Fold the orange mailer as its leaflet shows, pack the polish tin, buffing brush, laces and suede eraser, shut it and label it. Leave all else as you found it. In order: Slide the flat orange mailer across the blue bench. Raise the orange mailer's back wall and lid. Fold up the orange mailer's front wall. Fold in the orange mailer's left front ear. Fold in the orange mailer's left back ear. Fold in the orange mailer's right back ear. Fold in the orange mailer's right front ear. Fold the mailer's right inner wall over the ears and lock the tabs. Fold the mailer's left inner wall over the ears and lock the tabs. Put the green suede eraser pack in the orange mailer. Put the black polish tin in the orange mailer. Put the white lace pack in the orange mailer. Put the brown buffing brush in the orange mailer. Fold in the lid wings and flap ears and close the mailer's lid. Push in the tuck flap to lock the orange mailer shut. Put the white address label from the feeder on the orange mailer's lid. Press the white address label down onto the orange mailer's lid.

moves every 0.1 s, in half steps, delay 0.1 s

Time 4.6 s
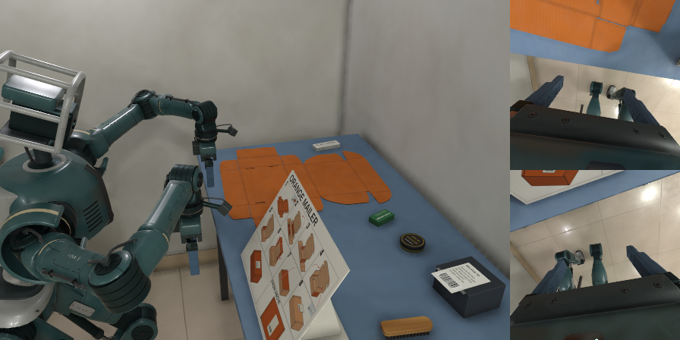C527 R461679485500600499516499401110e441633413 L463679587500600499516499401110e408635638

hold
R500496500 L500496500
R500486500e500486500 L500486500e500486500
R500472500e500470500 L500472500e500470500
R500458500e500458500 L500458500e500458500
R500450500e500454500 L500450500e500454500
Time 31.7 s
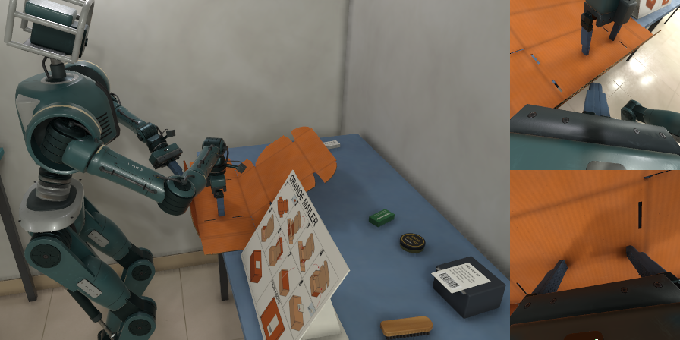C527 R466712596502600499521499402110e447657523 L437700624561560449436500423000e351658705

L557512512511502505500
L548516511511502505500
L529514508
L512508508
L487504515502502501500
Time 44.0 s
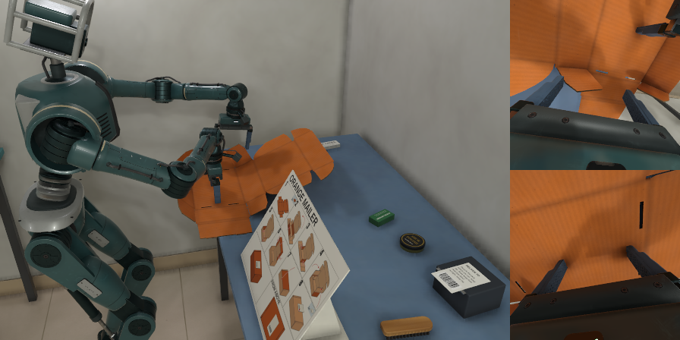C527 R462712616501600499521499402110e446656543 L475691664485599496404485477110e412640688

L453492494496500517500e486488520
L447500493e476490527
L442508492499500509500e470496530
L441514491497500512500e472496527
L444518490496500517500e476498520
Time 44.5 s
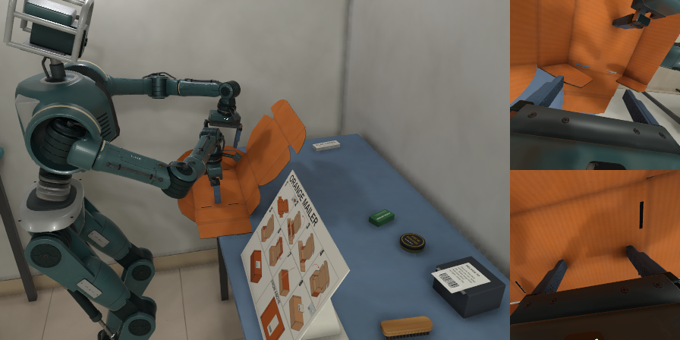C527 R462712616501600499521499402110e446656543 L462687662477597494406476477109e405637696

L456520494e483498515
L471522497499500504500
L484524499501500496500
L494526501503498488490
L503524502503498488500
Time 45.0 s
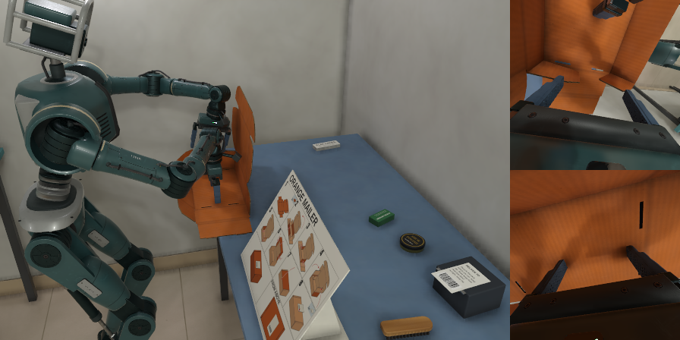C527 R462712616501600499521499402110e446656543 L453690660476597494406476477109e400637700

L508522503501498491481
L508524503502498494500
L507526505502498494484
L507528505502498494500
L507528505503498492489
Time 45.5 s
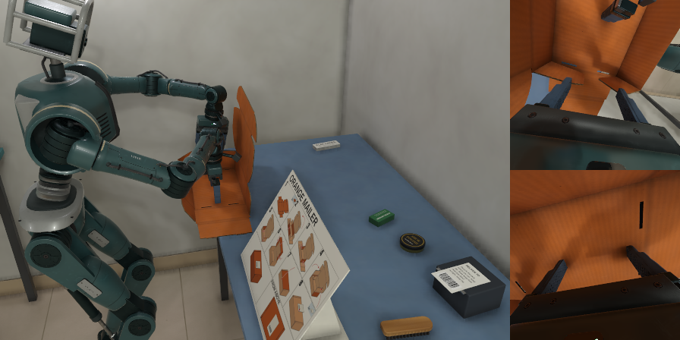C527 R462712616501600499521499402110e446656543 L456691660484599495405483475074e400637700

L508528506505496489500
L508528506506496485489
L509532504506496480500
L509528504507496478490
L507534500505500482500
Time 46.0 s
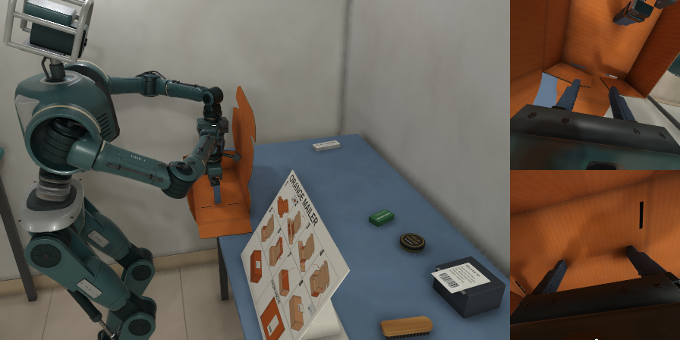C527 R462712616502600499521499402110e446656543 L459693661499600499404498472048e396638702

L508532496504504483491
L505538489503510488500
R493524503502500504460 L506536487501512491500
R498502503507500505460 L505536493499508497500
R502472501512502503460
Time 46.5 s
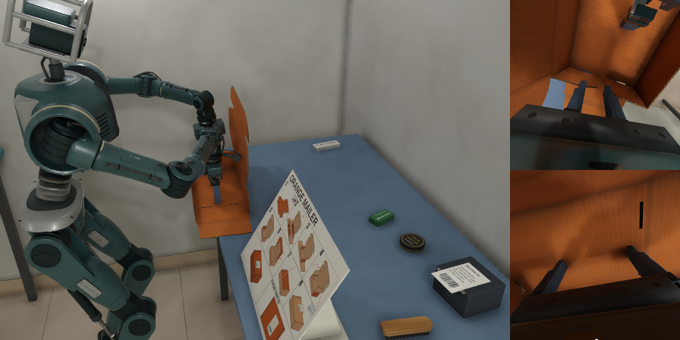C527 R462712616502600499521499402105e446656542 L460695658513599502404513477032e394639703

R512434501519504501460 L501534503499502504500
R519412494522506500460e522476454
R522426479524506500460e519482438
R523448463526504501460
R530462435534504499460
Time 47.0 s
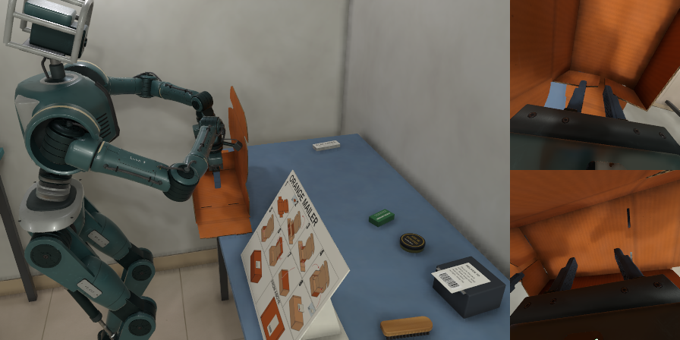C527 R465696612502598518517517403060e450653527 L460695658514599502403514478032e394640703

R535466413541504497460
R546470398547502496460
R557472399548500494463
R578486411545496487500
R594498426541492482500
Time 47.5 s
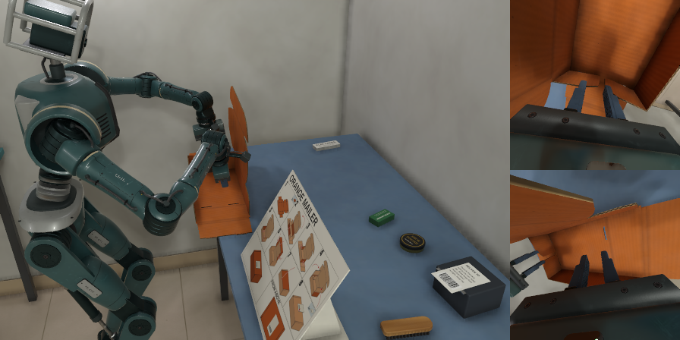C527 R476686588507583555517553417015e437656491 L460695658514599502403514478032e394640703

R587506448531492483500
R569508463523494484500
R538508483511496491500
R518506495
hold
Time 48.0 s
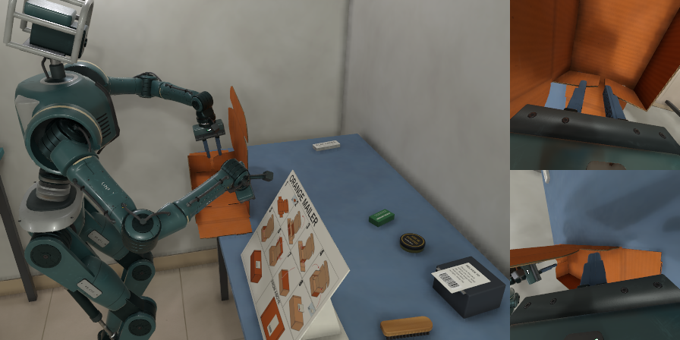C527 R492687577513568572529567432000e432658485 L460695658514599502403514478032e394640703

hold
hold
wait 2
R504506505
hold
R505506503
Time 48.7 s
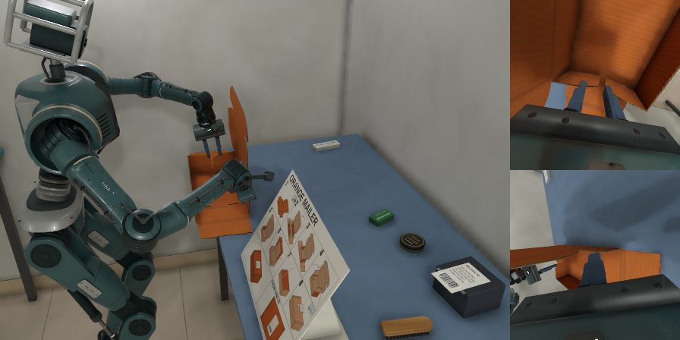C527 R492687578513568572529567431000e433658486 L460695658514599502403514478032e394640703

hold
hold
R521518515
R538534526
R538544533e519510542
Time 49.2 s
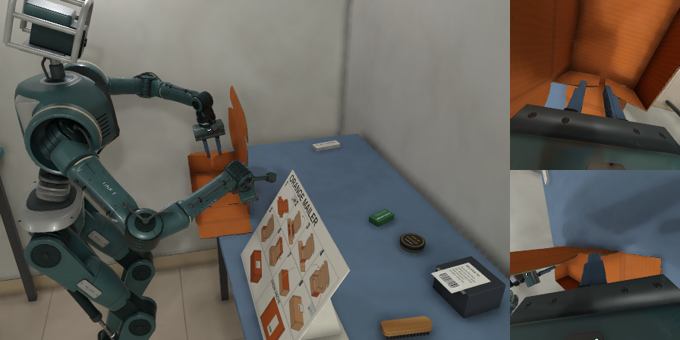C527 R495690579513568572529567431000e433658487 L460695658514599502403514478032e394640703

R531548533e514510539
R516546530
R502544528
R493532517498502499500
R485520507
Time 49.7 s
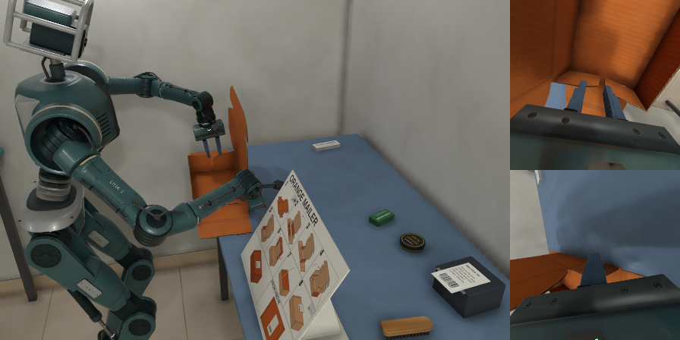C527 R498701587513568572529566431000e436663497 L460695658514599502403514478032e394639703

R469510496495504497500
R454506490492506494500
R444506493488506492500
R446506502487506491500
R445506513484506491500
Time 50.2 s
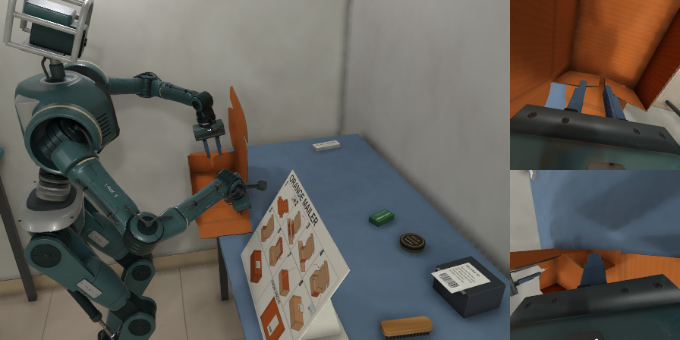C527 R486702586521572566530559425000e431663489 L460695658514599502403514478032e394639703

R450506524481506492500
R455504537481504492500
R463504543484502491500
R469504552483502493500
R479504559480502494500
